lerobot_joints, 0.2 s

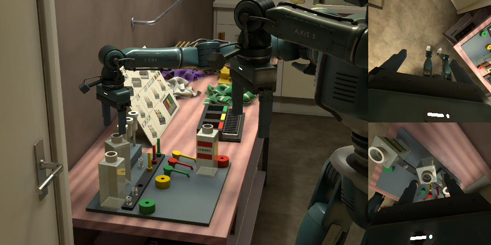R joints 67 42 -52 56 -117 98 -14, 575 -411 196, 0 0 -100, 35 -94 0, 69. L joints 126 43 -103 98 117 -98 53, 436 202 438, 0 0 -100, 0 -100 0, 110. Torso joints 462. Base. Camera 909 1178 884, -30 -87 -39, -95 33 0
{"right_j1.pos": 66.8, "right_j2.pos": 42.0, "right_j3.pos": -51.9, "right_j4.pos": 55.6, "right_j5.pos": -116.7, "right_j6.pos": 97.6, "right_j7.pos": -14.4, "right_grip.pos": 63, "left_j1.pos": 126.1, "left_j2.pos": 43.5, "left_j3.pos": -103.5, "left_j4.pos": 97.8, "left_j5.pos": 117.2, "left_j6.pos": -98.4, "left_j7.pos": 53.3, "left_grip.pos": 100, "t1.pos": 461.5, "forward.pos": 0.0, "left.pos": 0.0, "turn_left.pos": 0.0}

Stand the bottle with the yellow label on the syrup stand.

{"right_j1.pos": 66.1, "right_j2.pos": 42.5, "right_j3.pos": -51.7, "right_j4.pos": 58.1, "right_j5.pos": -116.2, "right_j6.pos": 98.2, "right_j7.pos": -12.3, "right_grip.pos": 63, "left_j1.pos": 126.1, "left_j2.pos": 43.4, "left_j3.pos": -103.5, "left_j4.pos": 97.8, "left_j5.pos": 117.2, "left_j6.pos": -98.4, "left_j7.pos": 53.3, "left_grip.pos": 100, "t1.pos": 461.6, "forward.pos": 0.0, "left.pos": 0.0, "turn_left.pos": 0.0}
